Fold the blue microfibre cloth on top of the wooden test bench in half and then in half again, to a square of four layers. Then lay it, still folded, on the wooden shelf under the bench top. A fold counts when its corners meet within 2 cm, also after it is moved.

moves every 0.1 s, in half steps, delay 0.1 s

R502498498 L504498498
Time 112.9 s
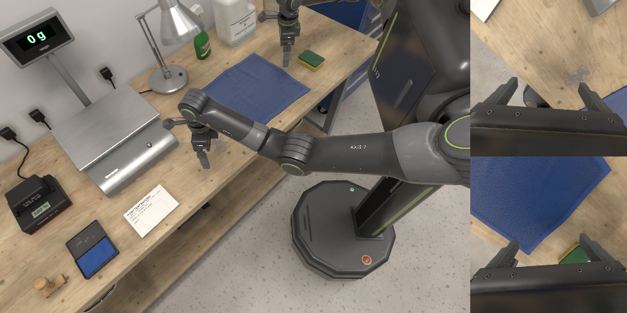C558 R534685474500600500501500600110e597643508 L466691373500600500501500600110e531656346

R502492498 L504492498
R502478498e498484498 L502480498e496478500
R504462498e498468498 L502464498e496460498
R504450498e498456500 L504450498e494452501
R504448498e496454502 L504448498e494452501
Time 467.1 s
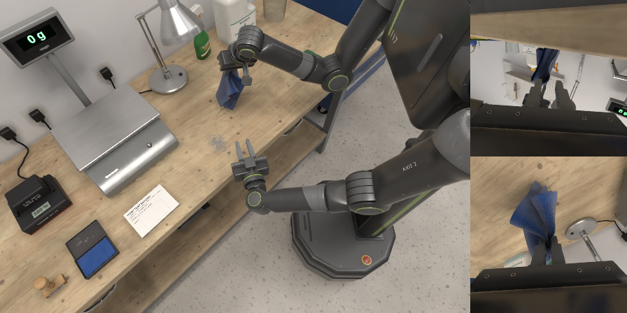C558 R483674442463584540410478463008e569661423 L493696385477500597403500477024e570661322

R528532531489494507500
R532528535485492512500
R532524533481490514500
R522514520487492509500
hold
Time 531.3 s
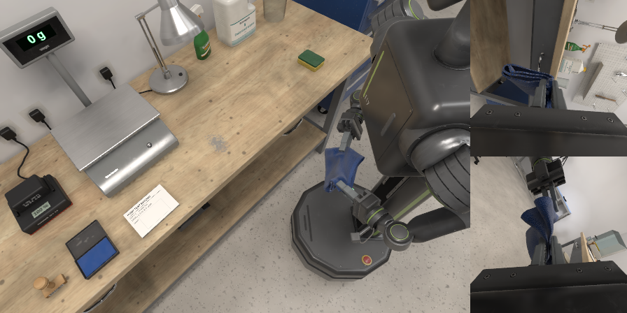C558 R578718383459516410452413507008e665685411 L569716353446520582480403510009e665685327

R498540500e500540500 L498538500e500540498
R498538500e502538500 L500538498e502538498
R500538502e502538502 L500538500e502540498
R500540502e502540502 L500542500e500542500
R498542500e500542500 L498544500e500542498
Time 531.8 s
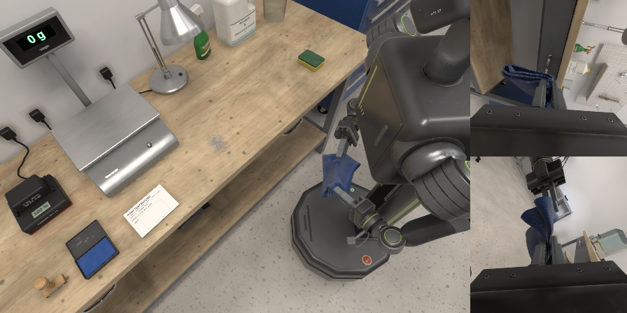C558 R579730383459516410451413507008e665696411 L569728353446520582480403510009e665696327

R498540500e500540500 L498542498e500542498
R498538500e500540500 L498538498e500540498
R500538500e502538502 L500538500e500540500
R500540502e500540502 L500538500e500540500
R498538502e502540502 L498538500e500540498
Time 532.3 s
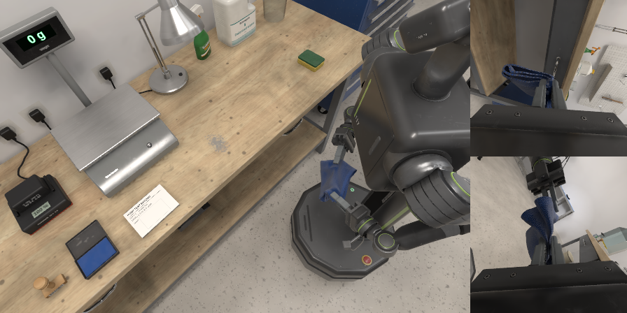C558 R579740383459516410452413507008e665707411 L569738353446520582480403510009e665707327

R498534500e502538500 L498536500e502538498
R498528500e502536498 L500528500e502536500
R498520500e502526500 L500520498e502528498
R500512500e502514500 L500514498e502516498
hold
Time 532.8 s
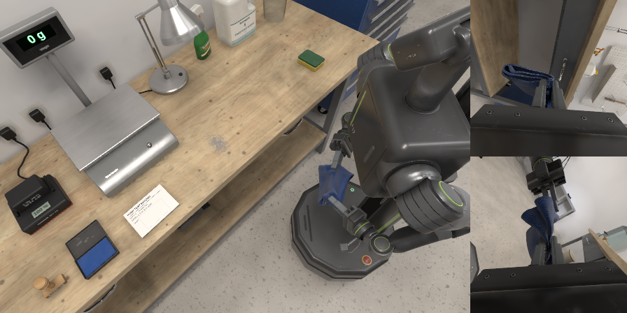C558 R578748383459516410452413507008e666715411 L569746353446519582480403510009e666715327

hold
hold
R498502502 L498502500
hold
hold
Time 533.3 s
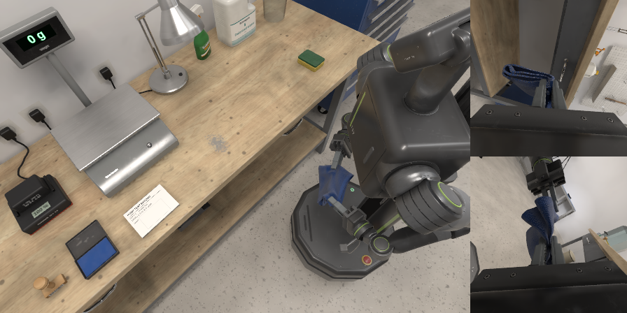C558 R578748383459516410451413507008e666715411 L569746353446520582480403510009e666715327

R498502500
R498506500e500506500 L500506500e500506498
R498514500e500514500 L498514500e500514498
R500520500e502522500 L498522500e500522498
R500528500e502528500 L500528498e502530498
R498534502e502536502 L500536498e502536498
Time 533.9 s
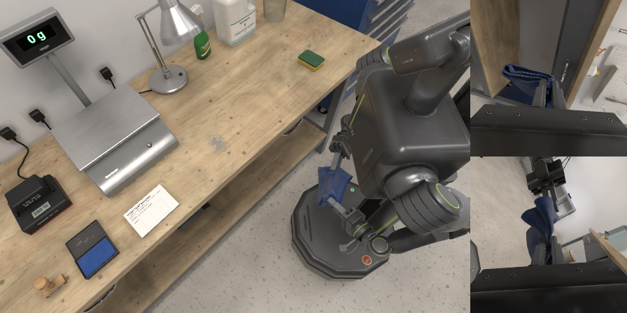C558 R578753383459516410451413507008e666720411 L569751353446520582480403510009e665720327

R498540502e500540502 L500542500e500540498
R498546500e498542502 L498546500e498542498
R498550500e498542502 L498550500e498542498
R498544500e500540502 L500546500e500540498
R500540502e502538502 L500538500e500540498
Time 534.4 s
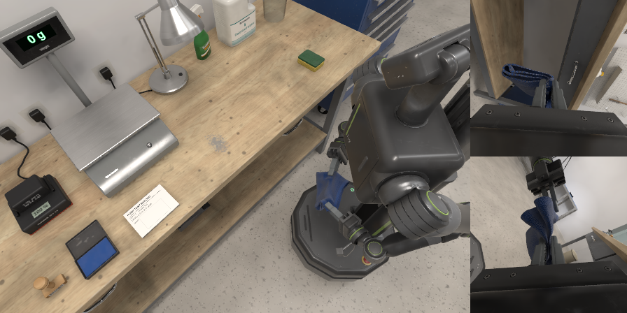C558 R578764383459516410452413507008e665731411 L569763353446519582480403510009e665731327

R500538502e502538500 L498536498e502540498
R500538500e502540500 L498540498e500540498
R498540500e500540500 L500542500e500540498
R498538500e500540502 L500540500e500540500
R500540502e500540502 L498540500e500540498
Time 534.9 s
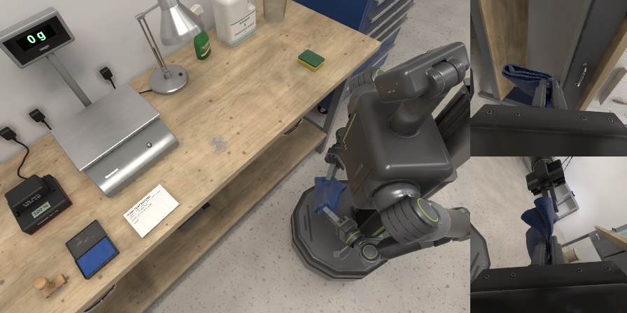C558 R578776383459516410451413507008e665743411 L569775353446519582480403510009e665742327

R500540502e500538502 L498538500e500540498
R498538500e500538500 L500538500e502538498
R498536500e500538500 L500538498e502538498
R500538500e500538500 L500538498e502540498
R500542500e500540502 L500540500e500542498
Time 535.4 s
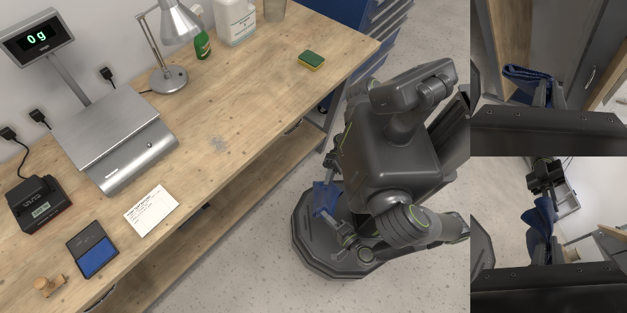C558 R578786383459516410451413507008e665753411 L569784353446520582480403510009e665753326

R498540500e500540502 L500542500e500542500
R498538502e500540502 L498540500e500540498
R500538502e502538502 L498538500e500540498
R500540500e500540500 L500540500e500540498
R498540500e500540500 L500540498e502540498
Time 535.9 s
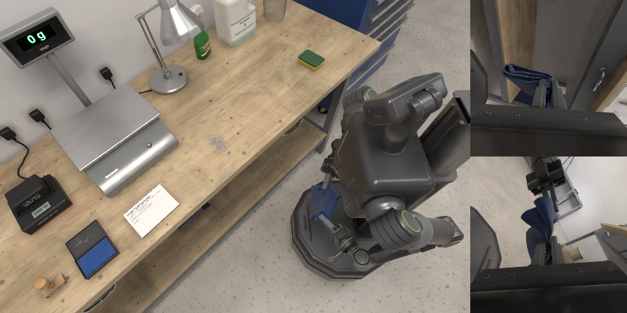C558 R578798383459516410451413507008e665764411 L569796353446519582480403510009e665764327

R498540500e500540502 L500542498e500540498
R500540502e500540502 L500540500e500540498
R500540502e500540502 L498540500e500542500
R500540500e500540500 L498540500e500542498
R498540500e500540500 L500540498e500540498
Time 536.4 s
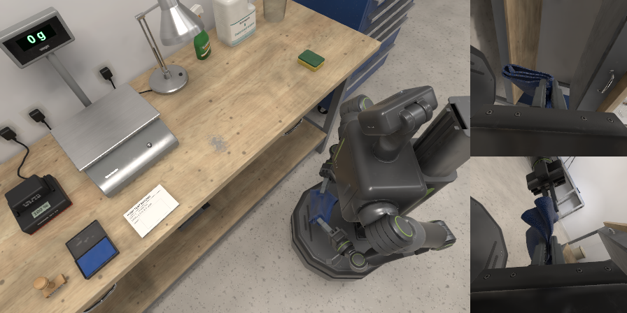C558 R578810383459516410452413507008e665776411 L569808353446519582480403510009e665775327

R498538500e500540500 L500540498e502540498
R500540500e500540502 L500540500e500540498
R500538500e502538500 L500538500e500540500
R500540502e500540502 L500540500e500540498
R498540502e500540502 L500540500e500542498
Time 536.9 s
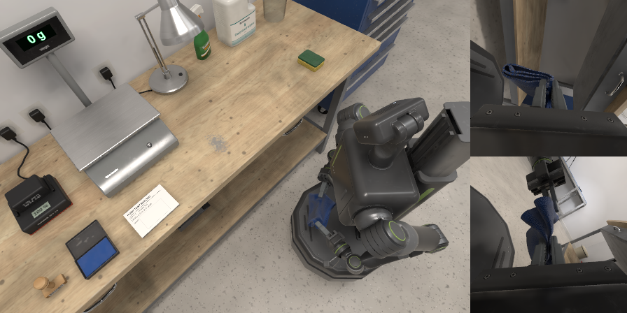C558 R578819383459516410451413507008e665787411 L569818353446519582480403510009e665786327

R498540500e500540502 L498540500e500542498
R500538500e500540500 L498540498e500540498
R500534500e502538500 L500536498e502538498
R500528502e504536500 L500528500e502536500
R498522502e502530500 L500522500e502530500
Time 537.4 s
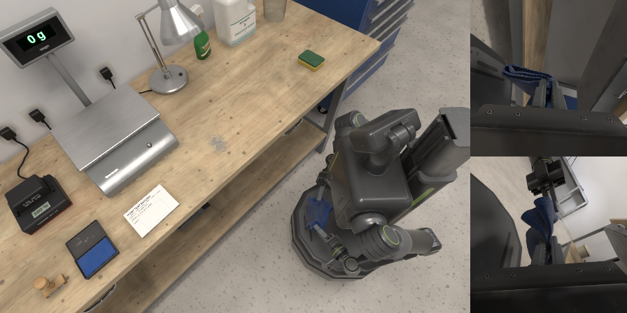C558 R578830383459516410451413507008e665797411 L569828353446520582480403510009e665797327

R498514500e502518500 L500514500e502518498
R500506500 L500506500
hold
hold
hold
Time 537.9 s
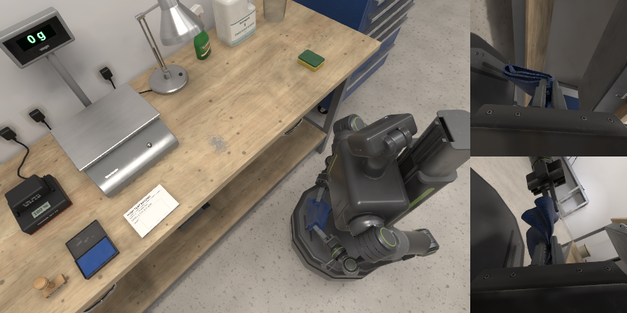C558 R578832383459516410451413507008e666800411 L569830353446520582480403510009e666799327

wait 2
R460510502504498500500 L462516498504498498500
R420520505510496501500 L424528500510496495500
R406520506514498500500 L409532500511496493500
R406516506518500498500 L411532500511494491500
R406510504520500498500 L411530500511492491500
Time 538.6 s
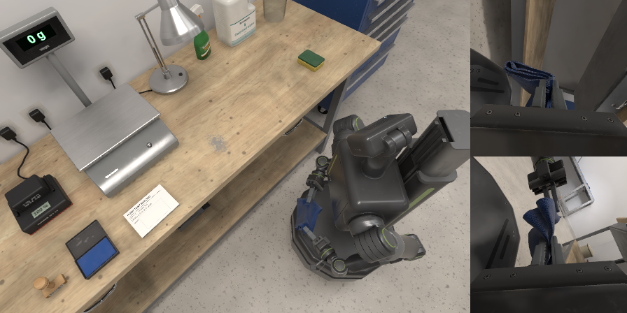C558 R562836384461523411452413498008e651815416 L553836353445516582476403502009e651814323

R406508504520500498500 L412526501511492489500
R406506504522500498500 L412526503511492487500
R406502504526500497500 L414526503513492487500
R408500508526500497500 L414524507515492486500
R409498510526502495500 L413522513514492484500
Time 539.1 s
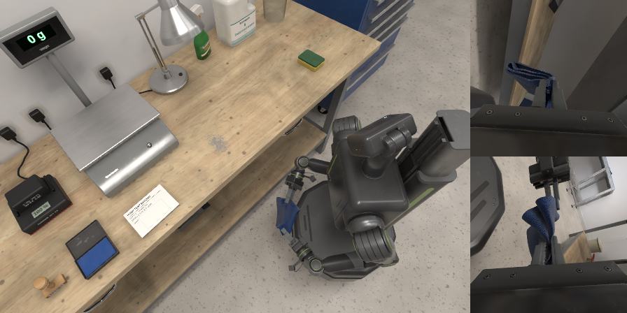C558 R533838386463544418449417478008e624829419 L526844354440512579464407488009e631827320

R407496514526502495500 L411522518514492484500
R409494514526502495500 L414520519515492486500
R409494514526502495500 L416516521515492486500
R409492514525502493500 L416514521514492484500
R409490514525504493500 L414514521514494482500
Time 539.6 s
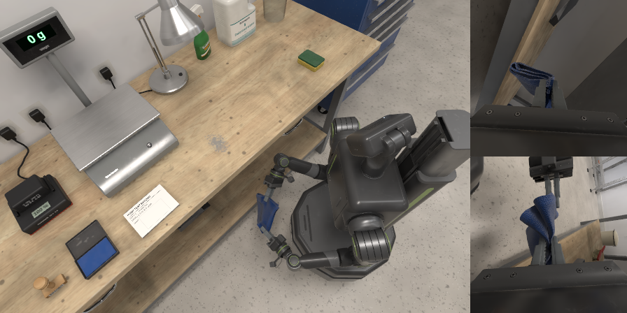C558 R510837389464562430445425463008e592834424 L505849360437510577455415474009e609832322

R409492512525504493500 L414514521514496482500
R409492512525504493500 L416514521514496482500
R409492514525506493500 L416514523514494480500
R411494514527506491500 L416514525514496478500
R409496512527506491500 L414516525514496478500
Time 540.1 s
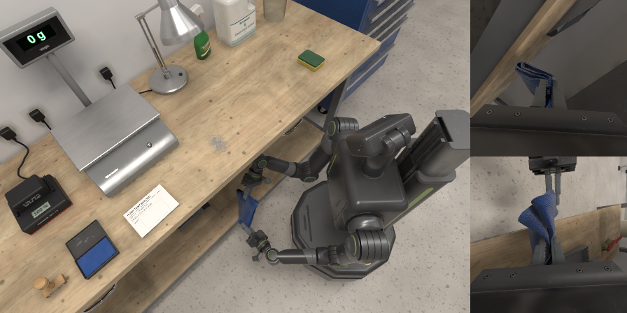C558 R484835393466578448438440450008e563827425 L480854366436511576442428462009e585833322

R409496512527506491500 L416516525512496477500
R411494512529506491500 L416514527509498475500
R413490509529504491500 L418514527509500475500
R418488507527504491500 L426512526509500475500
R450490505519502494500 L456504517506500483500
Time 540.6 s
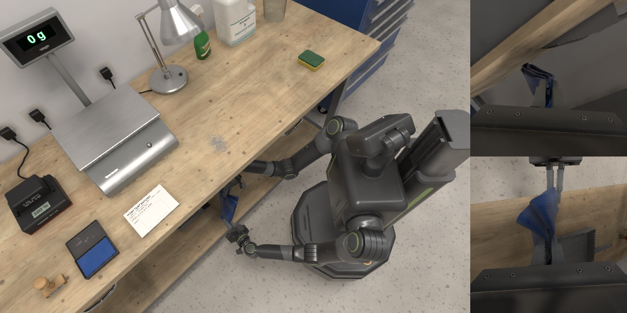C558 R459834396473592471431461440008e537812422 L457858374438517576429446454009e558826322

R486494502 L486500503
hold
hold
hold
hold
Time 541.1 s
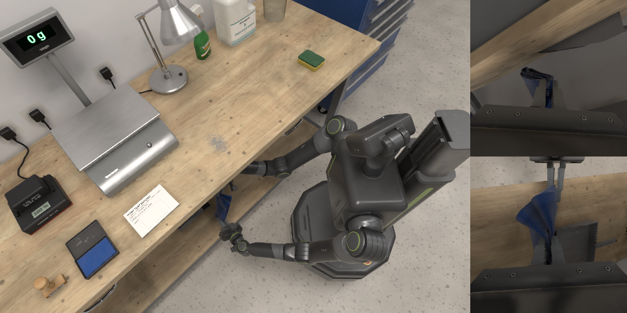C558 R455833396474594477430465438008e535810421 L453859375438519576427450453009e555824322

R500500500 L500498502
R498500500
hold
hold
R502498500502500498500
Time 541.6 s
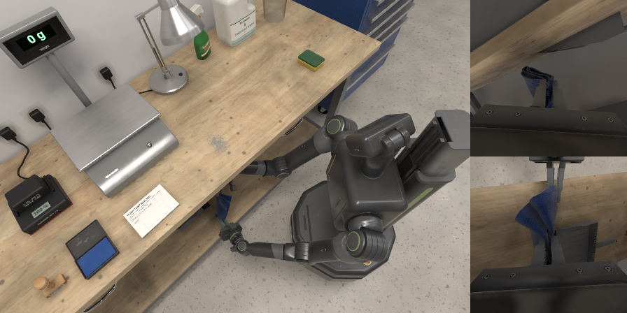C558 R455833396474594477430465438008e535810421 L453859375438519576427450453009e555824322

hold
hold
hold
hold
hold
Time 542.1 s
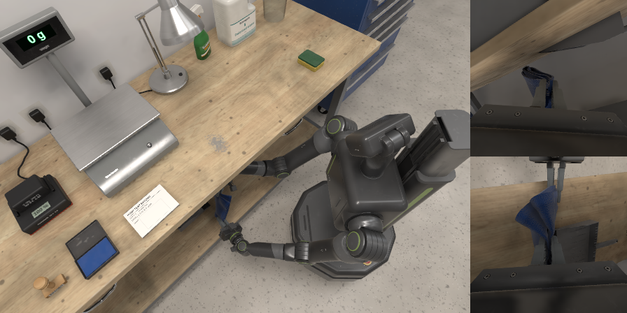C558 R455833396475594477429466438008e534810421 L453859376439519576427450454009e555824322

hold
hold
hold
hold
hold
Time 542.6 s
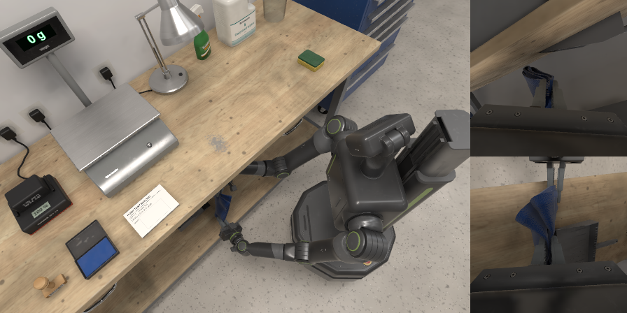C558 R455833396475594477429466438008e534810421 L453859376439519576427450454009e555824322

hold
hold
hold
hold
hold
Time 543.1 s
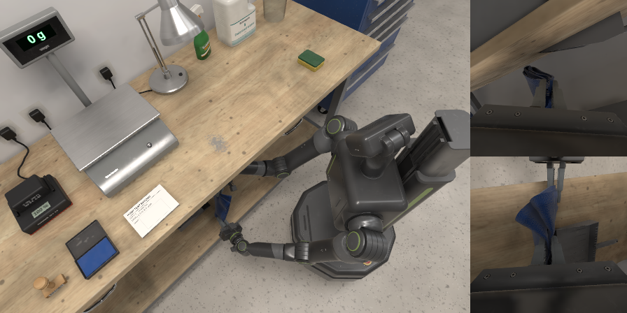C558 R455833396475594477429466438008e534810421 L453859376439519576427450454009e555824322

hold
R487514495502500500500 L485514496
R475530493 L471530491500500500500
R482540498 L475536493496500504500
R499540506500500502500 L490536499493502507500
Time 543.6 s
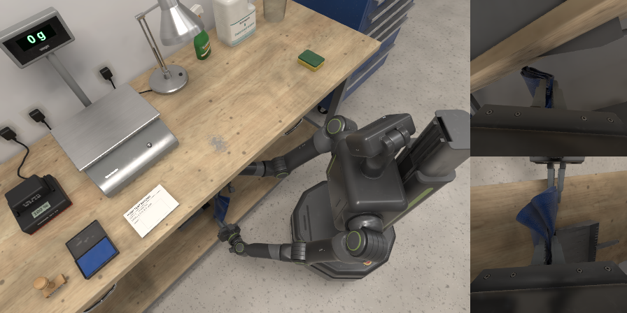C558 R451839395475594478429467438008e533808421 L449864374438519576428449454009e546820321

R516536514498500504500 L507530505491504509500
R528532521495500507500 L517522510489504511500
R535528524493500507500 L524514516489504513500
R537526524495500507500 L526508515488506515500
R535524526495500509500 L524504514486508518500
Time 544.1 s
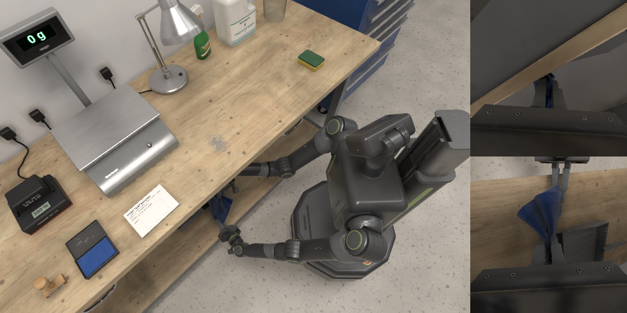C558 R458848401470591473431460440008e544818425 L453871377439519577433436462009e545819323

R535522528493500509500 L522500514484508520500
R537522528493498509500 L524500516482510522500
R535522526491498509500 L524498516482510522500
R535522526491500509500 L524498516482510524500
R535522526491500511500 L522500516482510524500
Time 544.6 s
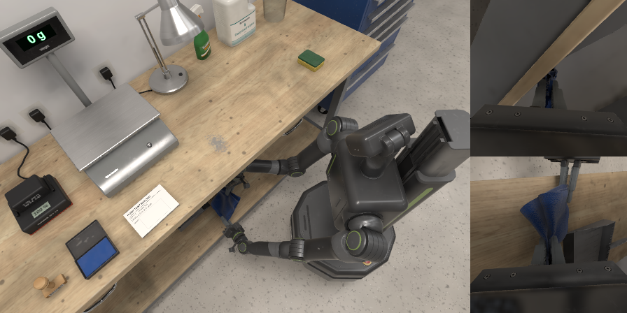C558 R468855408462586467435450443008e559826432 L458871381442519579445419479009e551822325

R533524527489500511500 L524500516482510524500
R531526527489500513500 L524500516482510524500
R531528525489500513500 L522500516482508524500
R531530523487500513500 L522500516482508524500
R528530521486500516500 L524500516482508524500
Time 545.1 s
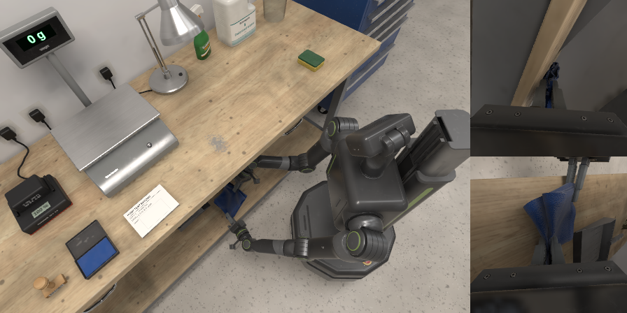C558 R476862415453578459442437448008e574831440 L464872386444519581463407497009e557824327

R528532521486500518500 L524502514483510526500
R528532519484500518500 L522500516483510526500
R524530518486500516500 L522502516484508524500
R515518512491500511500 L515500508490504515500
hold
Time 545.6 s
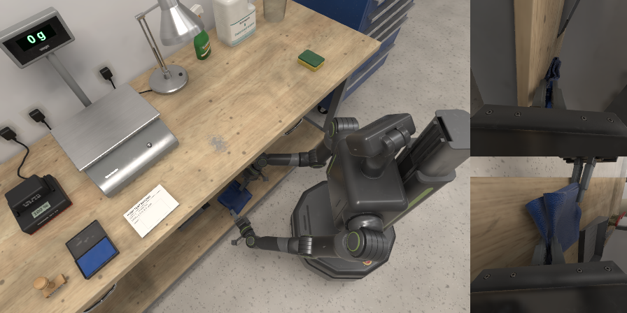C558 R483870420444566450450425456008e587832447 L469873390445519581483402511009e561826330

L502500500
hold
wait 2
R500496500498500502500
hold
hold
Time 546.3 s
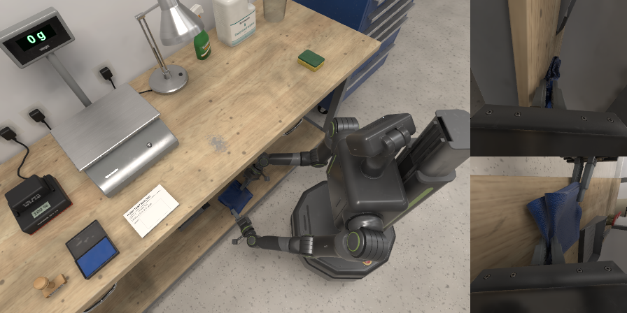C558 R483870420443565450451424457008e587832447 L470873390445519582484402512009e561826330

hold
L500498500500500500511
L500496500500500500521
L500492500
L500492500500500500520
L500500500
L500500500
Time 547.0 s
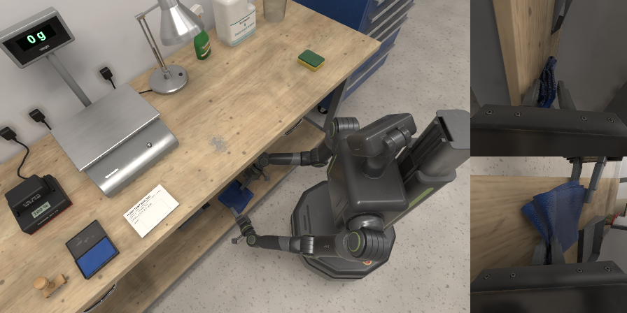C558 R483870420443565450451424457008e587832447 L469870390445518582484402511031e562826330

L500498500
L502498498
L505498489
L512498479
L515498470
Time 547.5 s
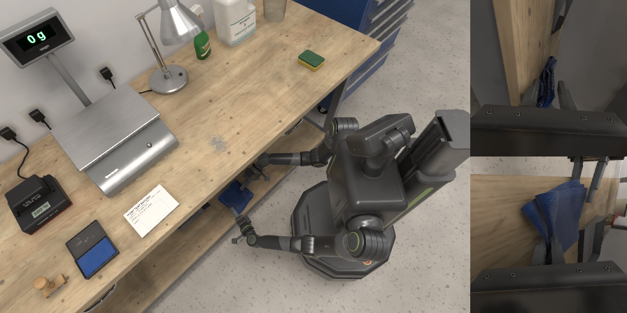C558 R483870420443565450451424457008e587832447 L470870388445519582484402512033e565827329

L517498468
L518498466
L518498464
L520500460
L520500460
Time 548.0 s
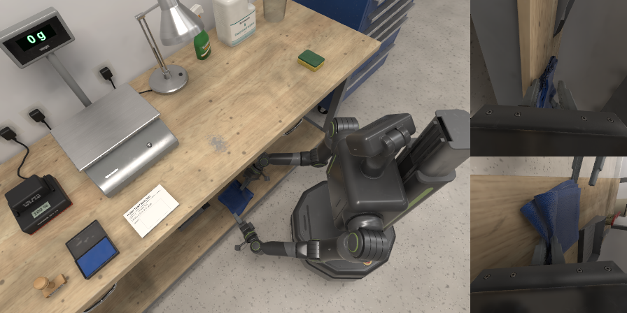C558 R483870420443565450452424457008e587832447 L475870379445519582483402512033e572830324

L515500474
hold
hold
hold
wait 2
L498498500
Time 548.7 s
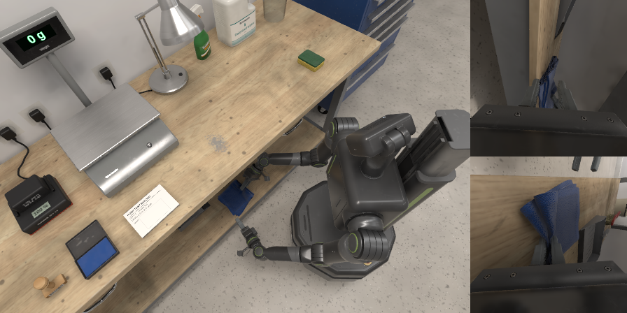C558 R483870420443565450451424457008e587832447 L477870375445519582483402512033e574831322

hold
hold
hold
L498496498504496485500
L496492496507492471500
L496492498508490467500
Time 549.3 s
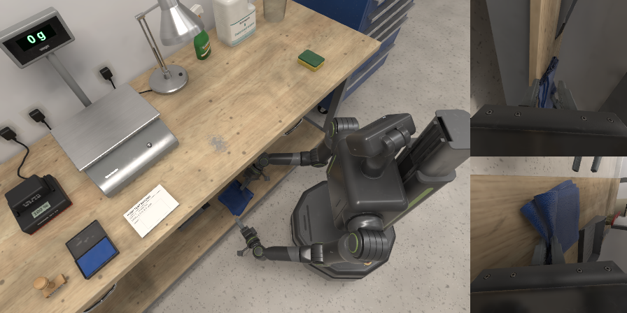C558 R483870420443565450451424457008e587832447 L476869375445523580473404509033e574831322

L496494498509490469500
L496492498509492469500
L494492497508492467500
L494492499508490467500
L494492499508490467500
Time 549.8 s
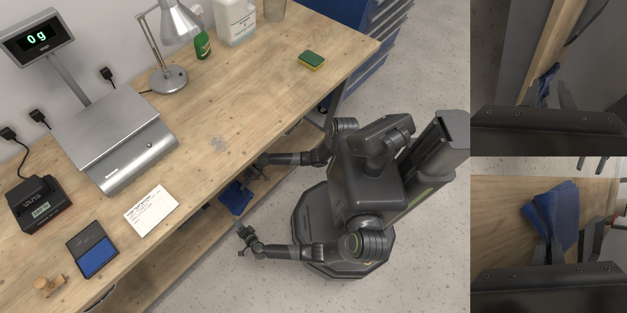C558 R483870420443565450451424457008e587832447 L475868374447533578447415499033e574831324

L496492498510490467500
L496494496511490469500
L496494496509490469500
L494492499508490467500
L494492499508490467500
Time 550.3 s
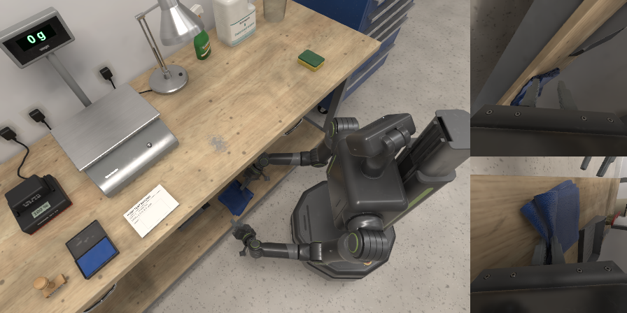C558 R483870420443565450451424457008e587832447 L473866374452543576422439485033e571830324

L496492498508492467500
L496492496509492469500
L494494497509490471500
L498496498506494481500
hold
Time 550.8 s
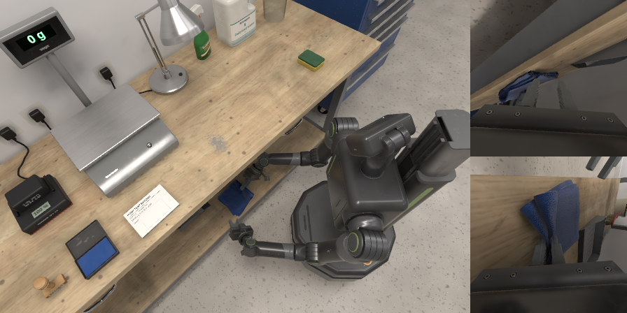C558 R483870420443565450451424457008e587832447 L471865373458550576410463475033e566829323

hold
hold
R500498500500500500514 L500498500500500500500
R500496500
hold
hold
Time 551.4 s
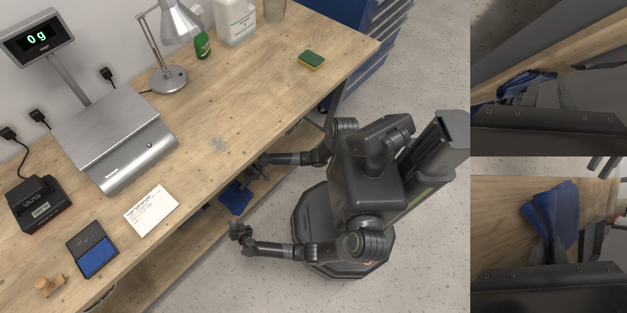C558 R483870420443565450451424457022e587832447 L471865373459550576410464475033e566829323

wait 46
R502498500500500500516
R502496500
R500494500500500500528
R500492500
R500490500500500502523
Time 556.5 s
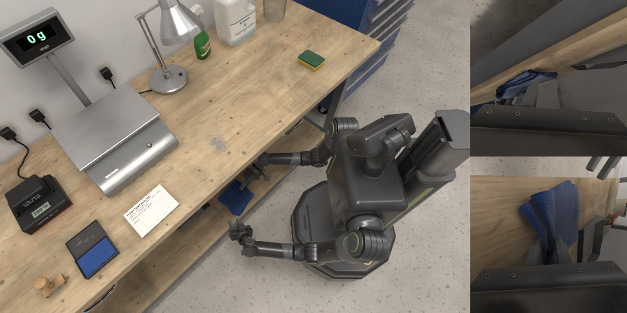C558 R483869420443565449451424457036e587832447 L471865373459550576410464475033e566829323

R500492500
R506494503
R515496512
R524494521
R531492527
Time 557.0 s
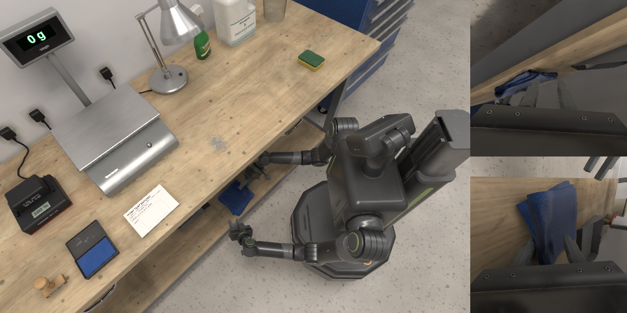C558 R485868422443564450452424457052e590832450 L471865373459550576410464475033e566829323

R535486528
R538480532
R533468531
R527456525
R520460516
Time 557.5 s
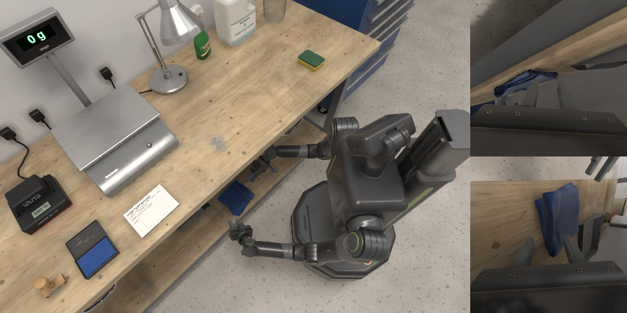C558 R495861431442564450452424457052e599829460 L471865373459550576410464475033e566829323

R509478505
R502494500
hold
hold
L508500499498504514494
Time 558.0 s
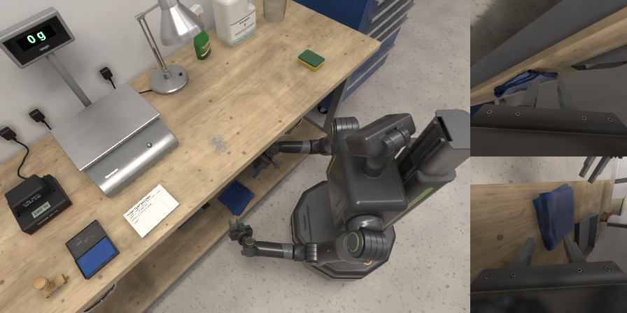C558 R496858432443564449452423457052e600828462 L471865373459550576410464475033e566829323

L512500501495510529500
L514500500494512535500
L512500501492512535500
L510502501492510535500
L508502501492510535500
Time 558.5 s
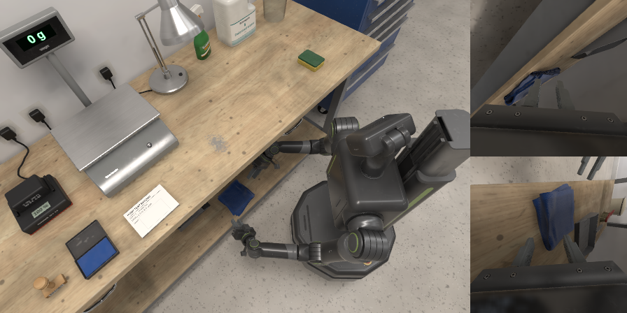C558 R496858432443564449452423457052e600828462 L474865373452541578424437487027e572830323

L506502501492510533500
L506502501490508533500
L506506501490508533500
L504506502488508534500
L500504502488506536500
